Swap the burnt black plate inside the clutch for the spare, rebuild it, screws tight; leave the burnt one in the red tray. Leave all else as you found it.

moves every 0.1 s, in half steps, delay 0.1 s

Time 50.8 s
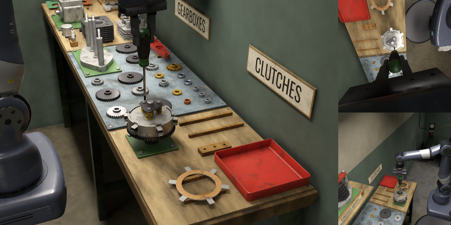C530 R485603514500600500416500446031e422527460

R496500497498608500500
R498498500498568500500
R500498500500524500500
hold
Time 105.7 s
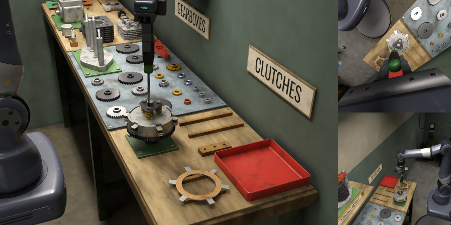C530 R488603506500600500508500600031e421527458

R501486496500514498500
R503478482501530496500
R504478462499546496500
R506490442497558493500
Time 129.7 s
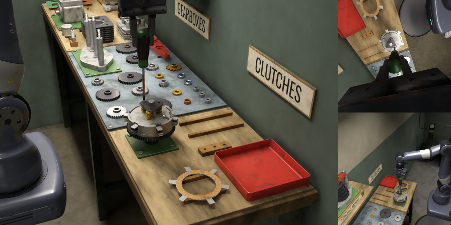C530 R484604513500600500404500471031e422527460

R504508501500380500500
R502508500500380500500
R502508500500380500500
R502508500500380500500
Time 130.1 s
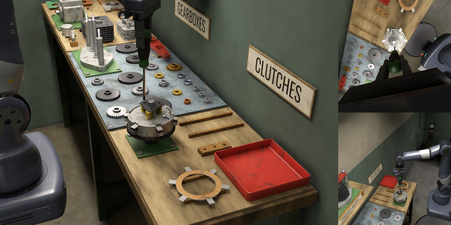C530 R485604514500600501473500404031e423527461

R502508502500380500500
R500508502500380500500
R500508500500382500500
R500508500500380500500
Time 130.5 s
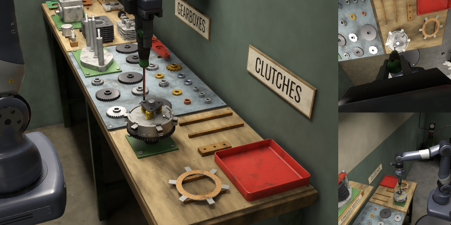C530 R485604514499600500558501419031e423527461

R500508500500380500500
R498508500500380498500
R498508500500380498500
R498508500500380500500
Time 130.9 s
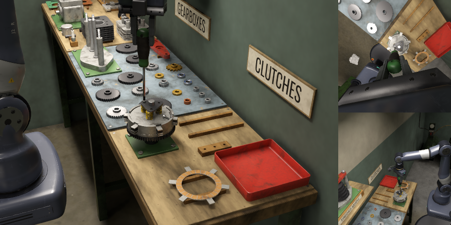C530 R485604515499600500599501484031e423527461

R498508498500382500500
R498508498502382500500
R499508496502382500500
R499508496502382500500
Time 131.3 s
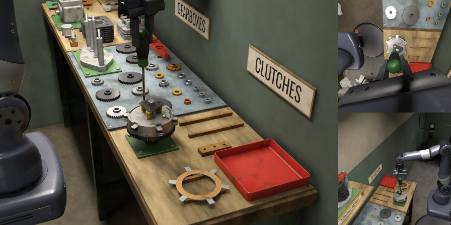C530 R484604515499600500567500575031e423527461

R499508496502388500500
R500508498500428500500
hold
hold
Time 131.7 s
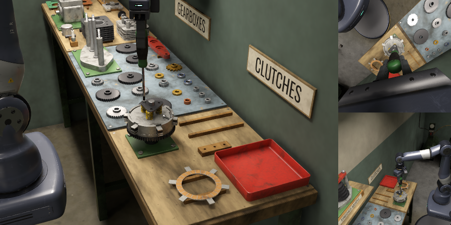C530 R484604514500600500499500600031e422527461

hold
R500496498500506498500
R500488498500520498500
R500486500500558498500
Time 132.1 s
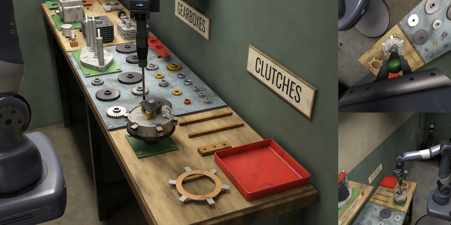C530 R484604514500600500501500600031e422527460

R502492502500596498500
R502498502500612500500
R502500500500616500500
R502498498500616500500
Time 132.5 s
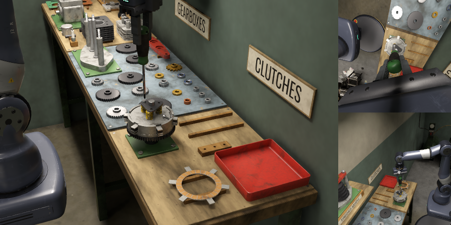C530 R484603515500600500566500575031e422527460

R502498498500618500500
R502500498500616500500
R504500499498616498500
R503498496498616498500
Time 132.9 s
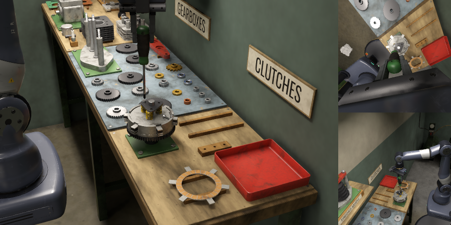C530 R485603515500600500600500497031e423527461

R503498496500618500500
R501500496500616500500
R501500496500616500500
R501500496500616498500
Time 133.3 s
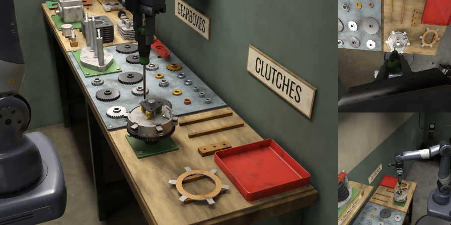C530 R485603514500600500562500421031e423527461

R501500494500618498500
R499500496500618500500
R499498496500618500500
R499498496500616500500
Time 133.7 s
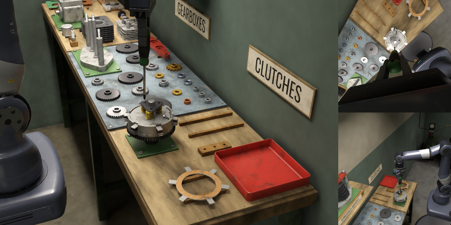C530 R485603514500600500478500402031e423527460

R497498495500616498500
R496498497498616498500
R496498497498618500500
R496500497500618500500
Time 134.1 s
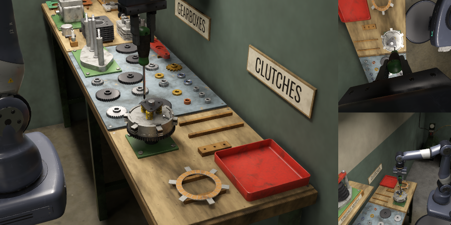C530 R485603513500600500411500455031e422527460

R496500497500610498500
R498506500500568498500
R500512500500514500500
R500512498500454502500
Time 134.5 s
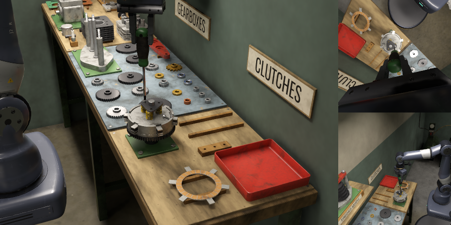C530 R484603513500600500401500516031e422527460

R502512498500406502500
R502512498500384502500
R502512498500380502500
R502512498500380502500
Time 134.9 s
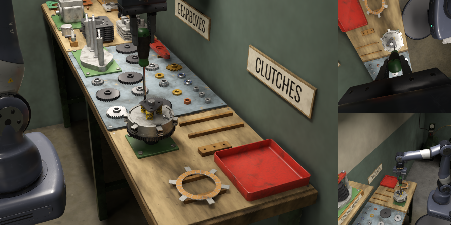C530 R485603513500600500408500460031e422527460

R502512498500380502500
R502512500500378502500
R502512500498380502500
R502512500498378500500
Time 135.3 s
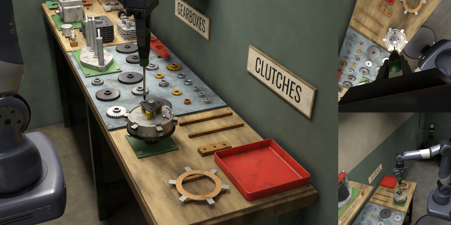C530 R485603514500600501484501401031e422527460

R500512500500378500500
R500512500498380500500
R500512500498380500500
R500512500498378500500
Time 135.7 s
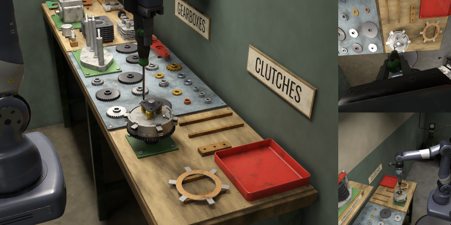C530 R485603515500600501567501426031e423527461

R500512500500380500500
R500512498500378498500
R500512498500378498500
R500512498500380498500
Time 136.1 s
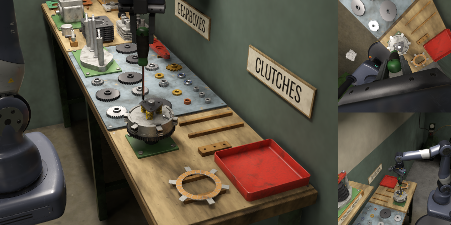C530 R484603515499600501600501505031e423527461

R500512498500378498500
R498512498500378498500
R498512498500380498500
R500512498502378498500
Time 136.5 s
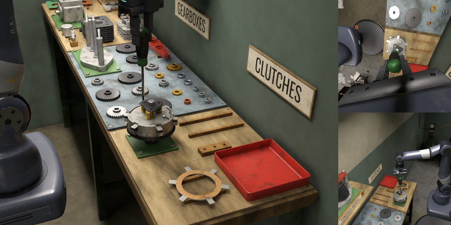C530 R484603515499600500559501581031e423527461

R501512496502386498500
R502512498502428498500
R502512500502472498500
R502512500
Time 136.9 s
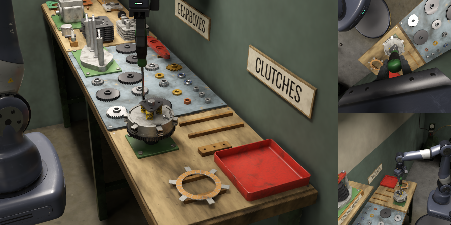C530 R483603514500600500498500600031e422527460

hold
R502510500
R502502500
R502492500
R502486500
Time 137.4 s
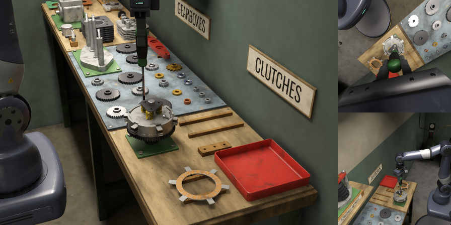C530 R484603514500600500497500600031e422527460

R500486498500500500500
hold
hold
R498498500
hold
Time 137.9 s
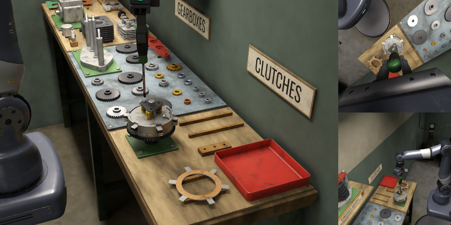C530 R484601514500600500497500600031e421527460

hold
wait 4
R500506498
R500512498
R498512500
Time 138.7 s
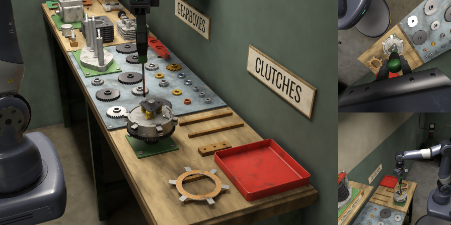C530 R484601514500600500497500600031e421527460

R498508500
R500508498
R500510498
R500506498500500500500
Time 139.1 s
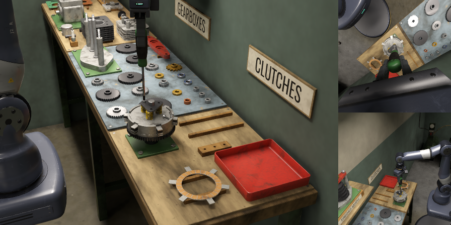C530 R483604515500600500497500600031e422527460

hold
hold
R500506498500504500500
R500506498500514500500
R500506500500550500500
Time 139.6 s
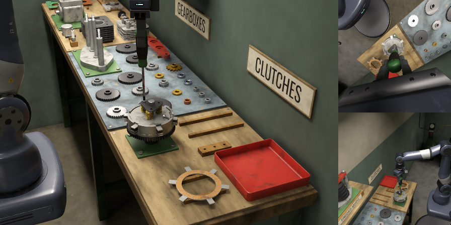C530 R483604514500600500498500600031e422527460

R502506500498590500500
R502506500498610500500
R502506500498616498500
R502506498498618498500
